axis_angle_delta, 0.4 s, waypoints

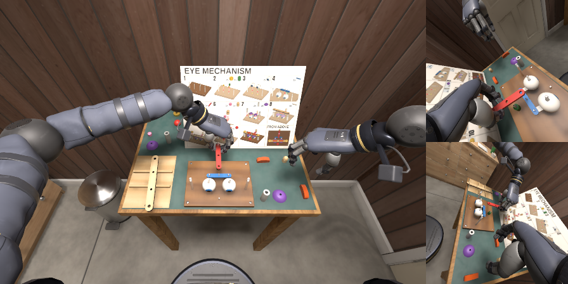R 388 -250 1033, 0 0 -100, 50 87 0, 51, tips 15 14 124, 23 79 125, 7 80 125, -10 40 66, -21 40 59. L 495 -17 963, -1 1 -100, 0 100 1, 11, tips 15 -34 124, 24 -61 125, 6 -60 125, -10 -42 56, -22 -42 51. Base. Head 0 52. Camera 126 -1 1472, 61 0 -79, 0 -100 0

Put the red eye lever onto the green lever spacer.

right position: 0.0 0.1 0.1; gripper: 5.1; thumb: 0.0 0.0 0.0; index: 0.0 0.0 0.0; middle: 0.0 0.0 0.0; ring: 0.0 0.0 0.0; little: -0.1 0.0 0.0
left position: 0.1 -0.4 -4.0; rotation: -0.63 -0.76 -0.15 0.2; gripper: 0.0; thumb: 0.1 -1.4 -0.4; index: -0.1 0.7 -0.2; middle: -0.1 0.7 -0.2; ring: 0.0 0.0 0.0; little: 0.1 0.0 0.0
base: 0.0 0.0 0.0
head: -0.1 -0.1
